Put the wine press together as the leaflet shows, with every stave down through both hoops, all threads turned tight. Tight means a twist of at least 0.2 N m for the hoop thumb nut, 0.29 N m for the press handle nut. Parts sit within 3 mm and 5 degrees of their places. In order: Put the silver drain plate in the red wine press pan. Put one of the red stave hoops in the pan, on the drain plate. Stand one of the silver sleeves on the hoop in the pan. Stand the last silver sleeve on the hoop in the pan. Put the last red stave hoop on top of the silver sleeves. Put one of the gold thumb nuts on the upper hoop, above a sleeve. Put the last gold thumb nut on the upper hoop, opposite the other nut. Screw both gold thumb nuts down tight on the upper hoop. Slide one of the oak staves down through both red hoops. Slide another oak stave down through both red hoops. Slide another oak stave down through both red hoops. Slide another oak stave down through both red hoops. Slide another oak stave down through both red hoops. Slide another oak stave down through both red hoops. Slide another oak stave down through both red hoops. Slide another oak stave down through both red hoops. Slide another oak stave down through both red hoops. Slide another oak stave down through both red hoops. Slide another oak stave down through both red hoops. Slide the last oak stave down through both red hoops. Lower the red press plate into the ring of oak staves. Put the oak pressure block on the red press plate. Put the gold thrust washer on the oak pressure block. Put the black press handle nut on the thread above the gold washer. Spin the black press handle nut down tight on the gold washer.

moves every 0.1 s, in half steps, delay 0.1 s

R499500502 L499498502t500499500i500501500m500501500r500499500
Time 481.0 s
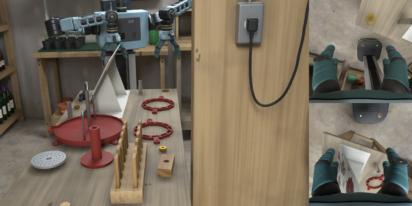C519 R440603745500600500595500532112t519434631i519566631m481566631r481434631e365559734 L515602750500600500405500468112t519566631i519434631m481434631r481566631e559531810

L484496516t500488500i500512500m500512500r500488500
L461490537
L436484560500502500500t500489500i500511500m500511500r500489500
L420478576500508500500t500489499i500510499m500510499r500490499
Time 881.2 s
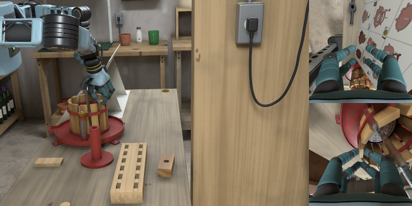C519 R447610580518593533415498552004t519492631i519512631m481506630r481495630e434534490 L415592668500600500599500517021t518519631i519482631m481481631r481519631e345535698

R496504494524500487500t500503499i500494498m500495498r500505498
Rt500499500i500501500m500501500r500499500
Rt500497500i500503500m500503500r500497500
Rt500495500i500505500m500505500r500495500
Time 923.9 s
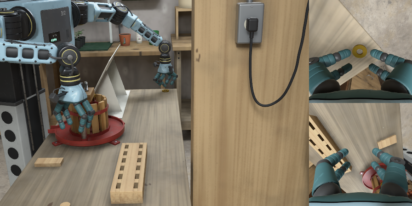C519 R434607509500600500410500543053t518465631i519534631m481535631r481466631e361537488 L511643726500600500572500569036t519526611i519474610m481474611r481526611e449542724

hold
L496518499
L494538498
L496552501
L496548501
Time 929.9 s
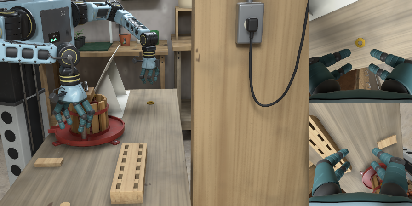C519 R434607509500600500410500543053t518465631i519534631m481535631r481466631e361538488 L490626676500600500529500596037t519526611i519473611m481473611r481526610e443539728

hold
hold
hold
hold
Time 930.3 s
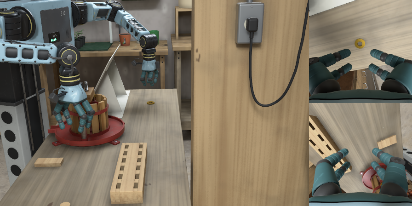C519 R434607509500600500410500543053t518465631i519534631m481535631r481466631e361538488 L490626677500600500528500596037t519526611i519473611m481473611r481526610e443539728

hold
Re502502501 Le508490496
hold
Re502504501 Le510484495
hold
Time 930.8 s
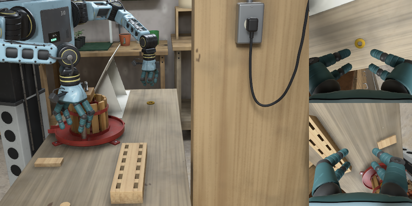C519 R434607509500600500410500543053t518465631i519534631m481535631r481466631e361538488 L490627677500600500528500596037t519526611i519473611m481473611r481526610e444538728

Re500504500 Le510482495
hold
hold
hold
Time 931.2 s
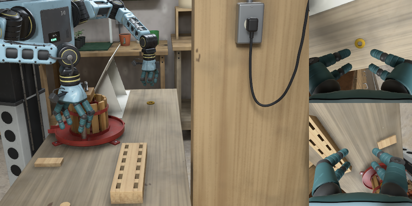C519 R434607509500600500410500543053t518465631i519534631m481535631r481466631e361538488 L490626676500600500528500596037t519526611i519473611m481473611r481526610e445536727

hold
L498522499
L498544499
Re502500501 L498560499e528512480
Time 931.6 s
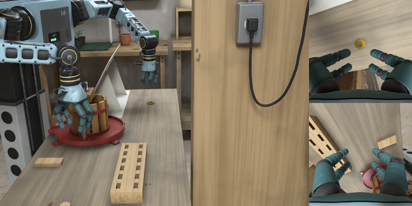C519 R434607509500600500410500543053t518465631i519534631m481535631r481466631e361538488 L490630676500600500528500596037t519526611i519473611m481473611r481526610e447535726

L498564499e526520480
L498564499e526522480
L498558499e524524479
L498538499e515518486
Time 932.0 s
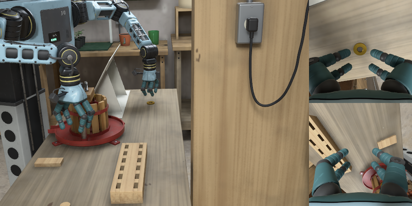C519 R434607509500600500410500543053t518465631i519534631m481535631r481466631e361538488 L491641676500600500528500596037t519526611i519473611m481473611r481526610e452539722

hold
hold
L497498501500500500500
hold
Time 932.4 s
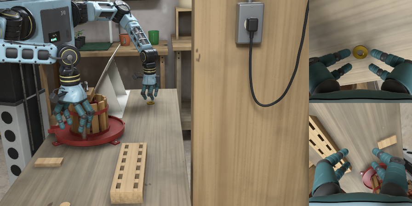C519 R434607509500600500410500543053t518465631i519534631m481535631r481466631e361538488 L490644676500600500528500596037t519526611i519473611m481473611r481526610e453540722

hold
hold
hold
L499500502
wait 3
L498514499
L498530499e507518492
L498540499e508528490
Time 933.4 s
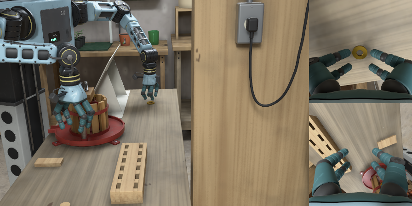C519 R434607509500600500410500543053t518465631i519534631m481535631r481466631e361538488 L490645676500600500528500596037t519526611i519473611m481473611r481526610e454541721

L497538501
L497526501
L497512501499500497500
L497506501
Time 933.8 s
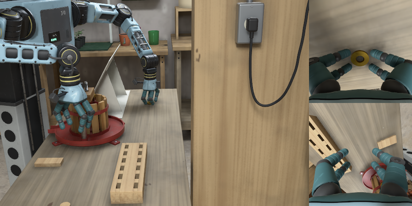C519 R434607509500600500410500543053t518465631i519534631m481535631r481466631e361538488 L490651676500600500528500596037t519526611i519474611m481474611r481526610e454544720

Lt500497498i500503498m500503498r500496498
Lt500496499r500496499
Lt500496499i500504499m500504499
Lt500495500i500505500m500505500r500495500
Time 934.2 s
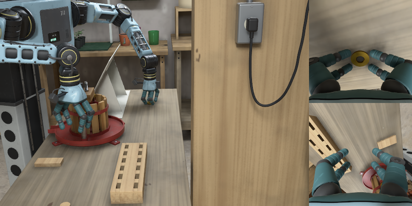C519 R434607509500600500410500543053t518465631i519534631m481535631r481466631e361538488 L490651676500600500528500596032t519524609i519476609m481476609r481523609e454544720

Lt500495500i500505500m500505500r500495500
Lt500495500i500505500m500505500r500495500
Lt500495500i500505500m500505500r500495500
Lt500495500i500505500m500505500r500495500
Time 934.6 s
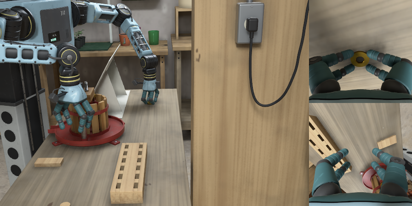C519 R434607509500600500410500543053t518465631i519534631m481535631r481466631e361538488 L490651676500600500528500596021t519518609i519481609m481481609r481518609e454544720

Lt500496500i500505500m500505500r500495500
Lt500501500i500501500m500501500r500499500
Lt500499499i500502498m500503498r500498498
Lt500498498i500503497r500497497
Li500503498
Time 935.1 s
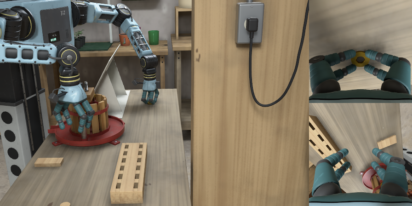C519 R434607509500600500410500543053t518465631i519534631m481535631r481466631e361538488 L490651676500600500528500596016t519516608i519483608m481483609r481516608e454544720

Lt500498499
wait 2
L497494501
L497486501
L498478499
L497472497500502500500
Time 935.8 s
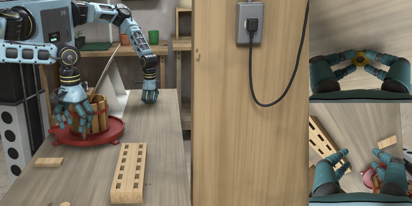C519 R434607509500600500410500543053t518465631i519534631m481535631r481466631e361538488 L490649676501600500528500596016t519515608i519484608m481483608r481516608e453544721

L493460489500506500500
L488446479500512500500
L483424464500518500500
L479406452500522500500
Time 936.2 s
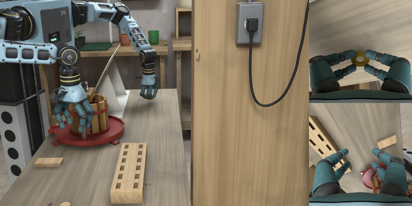C519 R434607509500600500410500543053t518465631i519534631m481535631r481466631e361538488 L489640673501600500534500594016t519515608i519484608m481484608r481516608e450541723

L477394445500526500500
L478390443501528503500
L478388443501530503500
L476388441499532502500
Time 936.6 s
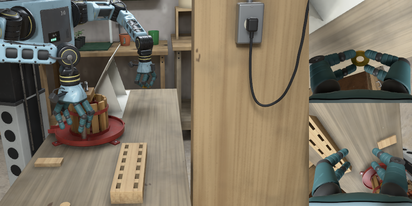C519 R434607509500600500410500543053t518465631i519534631m481535631r481466631e361538488 L485621663501600500549500587015t519515608i519484608m481484608r481515608e449538725

L473390438499534502500
Re502502501 L470394434500536500500e528472480
L463402430502536501500
L457410423499538502500
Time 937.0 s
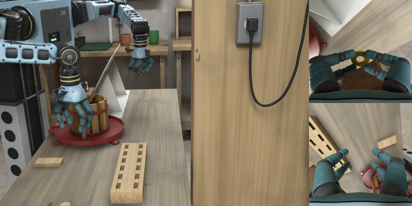C519 R434607509500600500410500543053t518465631i519534631m481535631r481466631e361538488 L480602651501600500566499575015t519515608i519484608m481484608r481515608e452534722

L451420415499538502500
L446428411499538502500
L440434407499540502500e560456426
L435440407499540502500m500503498r500498499
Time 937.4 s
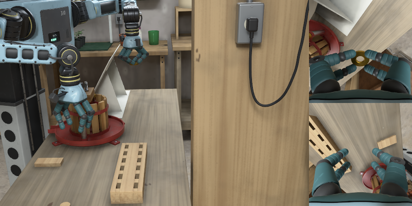C519 R434607509500600500410500543053t518465631i519534631m481535631r481466631e361538488 L471589636501600500582499557015t519515608i519484608m481484608r481515608e462528712

L431442406499538502500
L428444409499538502500
L424448409499536502500
L421456411499536502500
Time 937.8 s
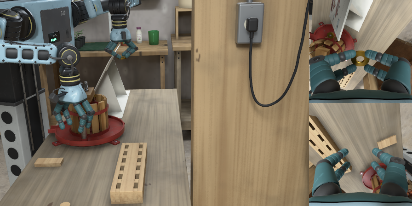C519 R434607509500600500410500543053t518465631i519534631m481535631r481466631e361538488 L459579620501600500593499537016t519515608i519484608m481484608r481516608e471520695

L417474409499534502500e527466380
L416496409497532501500e519474375
L415522411497530501500
L417542416497530501500
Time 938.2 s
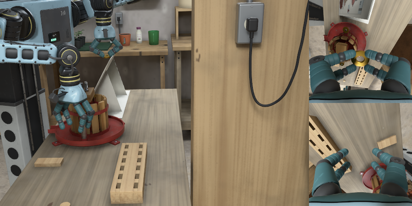C519 R434607508500600500410500543053t518465631i519534631m481535631r481466631e361538488 L445577603501600501598499518016t519515608i519484608m481484609r481516608e475515672

L420558421497528503500
L425568429497528503500
L440568443497522501500
L457560459497516501500e490526433
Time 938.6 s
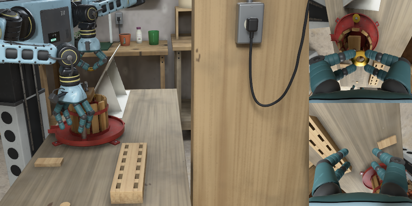C519 R434607508500600500410500543053t518465631i519534631m481535631r481466631e361538488 L432588590501600501600499501016t519516608i519484608m481484608r481516608e474519652

L476538479e491514461
hold
L496504501
hold
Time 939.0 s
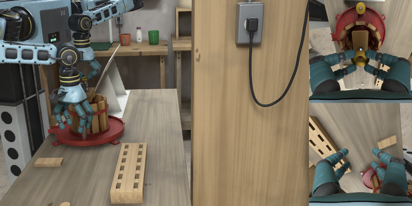C519 R434607509500600500410500543053t518465631i519534631m481535631r481466631e361538488 L429593587500600500600500497016t519516608i519484608m481484608r481516608e473521647

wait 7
L499500504
hold
hold
L501518503
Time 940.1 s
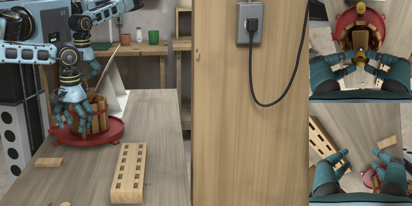C519 R434607508500600500410500543053t518465631i519534631m481535631r481466631e361538488 L429593587500600500600500498016t519516608i519484608m481484608r481516608e474521647

L501536503
L499544502
L499540502
L499530502
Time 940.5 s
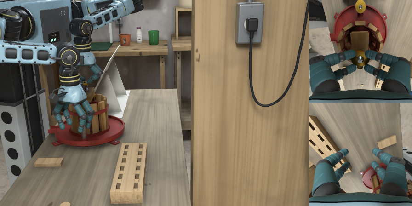C519 R434607508500600500410500543053t518465631i519534631m481535631r481466631e361538488 L430599587500600500600500498016t519516608i519484608m481484608r481516608e474525646

L499524502
L497520503
L497518503
L499512504
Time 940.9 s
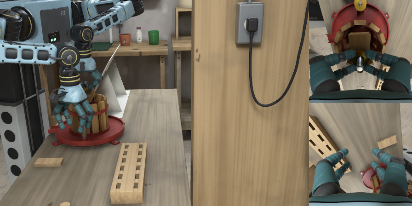C519 R434607509500600500410500543053t518465631i519534631m481535631r481466631e361538488 L430604587500600500600500498016t519516608i519484608m481484608r481516608e474527645

hold
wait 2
Lt500499499i500501499m500502499r500499500
Lt500499500i500499500m500499500r500499500
Lt500502500i500498500m500498500r500502500
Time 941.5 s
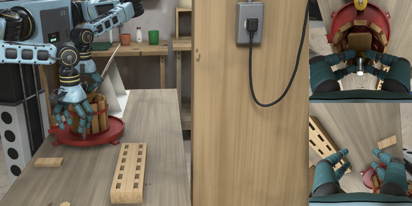C519 R434607508500600500410500543053t518465631i519534631m481535631r481466631e361538488 L430605587500600500600500498016t519516608i519484608m481483608r481516608e474527645

L499500504t500505500i500495500m500495500r500505500
Lt500509501i500493501m500492501r500509501
hold
Li500496501m500496501
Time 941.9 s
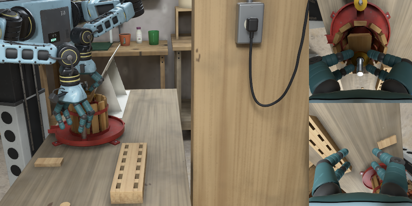C519 R434607509500600500410500543053t518465631i519534631m481535631r481466631e361538488 L430605587500600500600500498029t519523609i519478609m481477609r481522609e474527645

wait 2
Li500499500
L499490502
L499474502
L501452504
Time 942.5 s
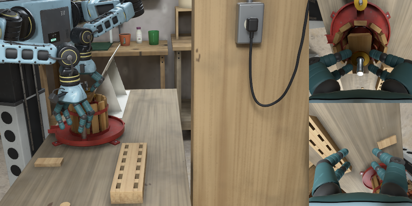C519 R434607509500600500410500543053t518465631i519534631m481535631r481466631e361538488 L430604587500600500600500498032t519524609i519476609m481476610r481525609e474526646

L503432510500498500500
L512418521500496500500e504460537
L527412537500494500500e505452559
L540414554502492501500e507458581
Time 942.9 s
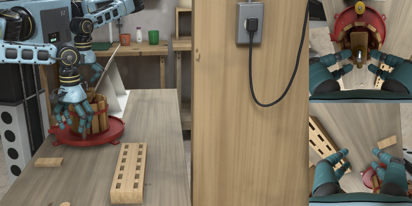C519 R434607508500600500410500543053t518465631i519534631m481535631r481466631e361538488 L431592589500600499600500499033t519524609i519476609m481476610r481525609e475520652

L551420567502490501500
L555424572503488499500
L556428575503488499500
L556430575503488499500
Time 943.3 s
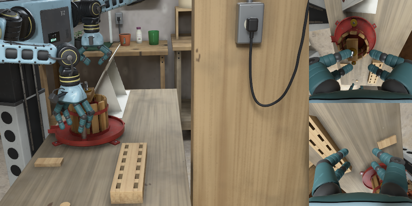C519 R434607509500600500410500543053t518465631i519534631m481535631r481466631e361538488 L440578600500600499600500505033t519524609i519476609m481476610r481525609e475515670

L557432578502488501500
L555436572502490501500
L547444565502492501500e477494579
L534458548503494499500e481494553
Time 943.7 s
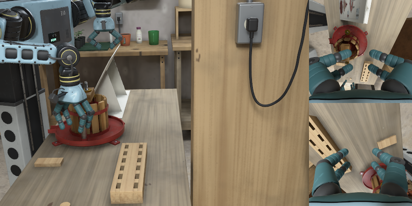C519 R434607509500600500410500543053t518465631i519534631m481535631r481466631e361538488 L450566613500600499599500512033t519524609i519476609m481476610r481525609e472514688

L519476526e489494530
hold
hold
hold
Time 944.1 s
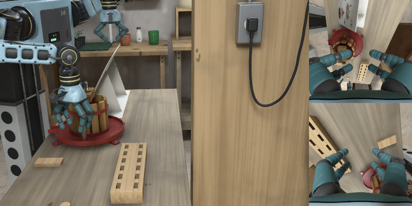C519 R434607509500600500410500543053t518465631i519534631m481535631r481466631e361538488 L454562617500600499599500514033t519524609i519476609m481476610r481525609e470513692

hold
B499498504
B495491516
B489482532
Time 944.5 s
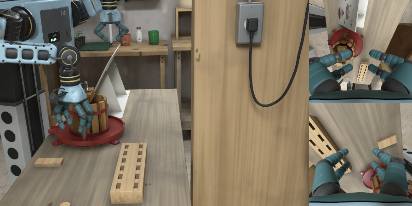C519 R434607509500600500410500543053t518465631i519534631m481535631r481466631e362538487 L454562617500600500599500515033t519524609i519476609m481476610r481525609e468513692

B484473547
B481467558
B479462566
B478460569
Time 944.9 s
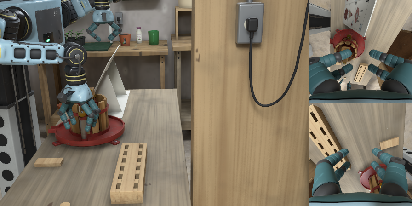C519 R439606509500600500404500529053t518465631i519534631m481535631r481466631e372538476 L442562620501600500596499529033t519524609i519476609m481476610r481525609e443513696

L502500501 B479462567
B481466560
B484473549
B489481534
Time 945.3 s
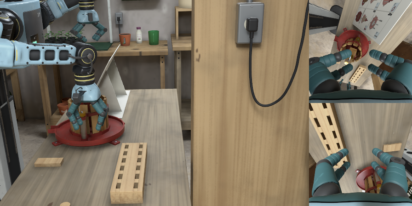C519 R446607510500600500401500510053t518465631i519534631m481535631r481466631e386538467 L428562619501600500588499547033t519524609i519476609m481476610r481525609e416513695

B494490517
hold
hold
hold
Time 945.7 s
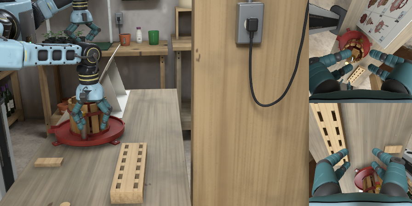C519 R448607511500600500400500506053t518465631i519534631m481535631r481466631e388538465 L425562619500600500586499551033t519524609i519476609m481476610r481525609e411513695

hold
hold
Lt500501501i500499501m500499501r500501501
Lt500507509i500493509m500493509r500507509
